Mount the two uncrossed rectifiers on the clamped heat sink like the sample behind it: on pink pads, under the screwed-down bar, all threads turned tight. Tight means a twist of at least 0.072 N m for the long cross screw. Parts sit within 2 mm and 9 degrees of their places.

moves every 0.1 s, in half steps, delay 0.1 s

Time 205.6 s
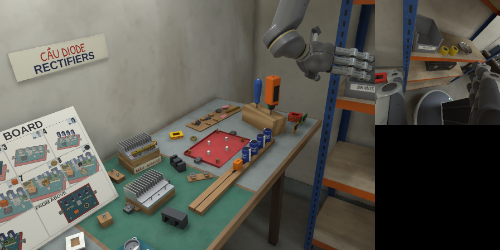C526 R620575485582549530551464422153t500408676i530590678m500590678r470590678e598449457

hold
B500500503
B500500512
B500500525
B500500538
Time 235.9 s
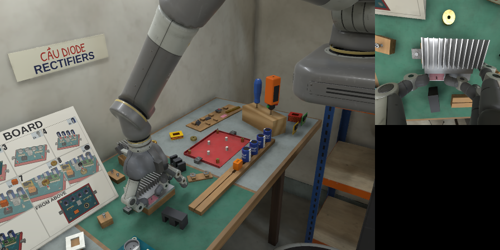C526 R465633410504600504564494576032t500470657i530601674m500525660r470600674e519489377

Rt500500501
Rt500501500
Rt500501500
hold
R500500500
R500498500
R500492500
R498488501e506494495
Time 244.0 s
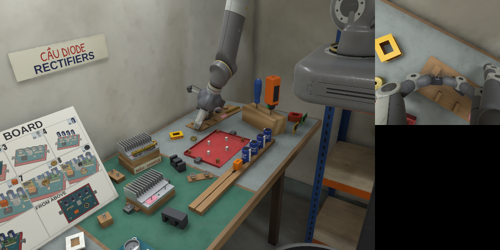C526 R502638536462590522530489595023t500475657i530610669m500522659r470614666e554482504

Ri500496502r500492505
Rm500496499
Rt500502500
Ri500497502r500492505
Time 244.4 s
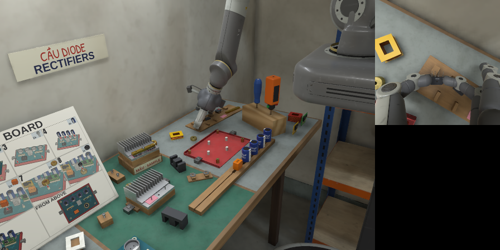C526 R502638536462590523530489595023t500476657i530603672m500521659r470611667e554481504

Rr500492505
Ri500497501
R498502497i500499500
R498498497
R499494498
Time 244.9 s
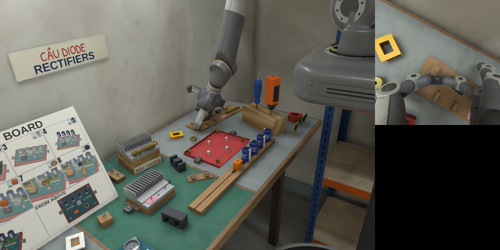C526 R502638536462590523529489595023t500475657i530600674m500521659r470611667e554481504

R500490497
R502484499t500503499r500494503
R500476500
R500466500r500496502
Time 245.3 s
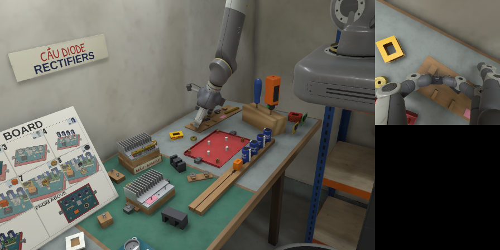C526 R502635536462590522529489595023t500476657i530600674m500521659r470604672e555479504

R502454496500498500500
R503440490500494500500t500502500i500502499m500497499r500501500
R513440473499486498500i500505497r500505497
R524456451498476494500i500507496r500506496
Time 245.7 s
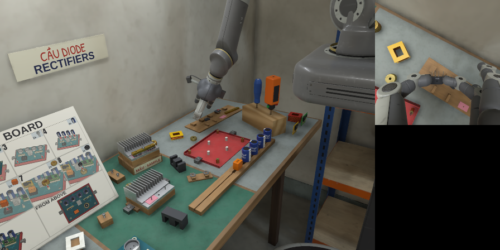C526 R502625535461590521528489595022t500476658i530601673m500522660r470601673e559471501

R529476437500468493500i500507496r500506496
R529490432500464493500t500502499
R533498429497464492500i500501500r500501500
R532500432497464492500t500503499i500498501m500495498r500498501
